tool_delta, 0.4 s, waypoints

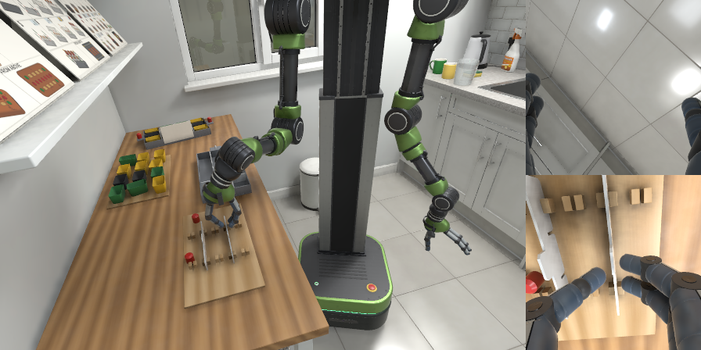R -174 586 685, 0 100 0, 97 -1 24, 13, tips 0 -16 145, 12 14 147, -12 14 146. L 650 943 838, 36 87 -35, -62 50 61, 126, tips 0 75 145, 12 -74 147, -12 -74 147. Base. Camera 1539, -5 53 85, 100 10 0

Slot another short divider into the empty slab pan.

R500499534500499500499t500500500i500500500m500499500 B500500500
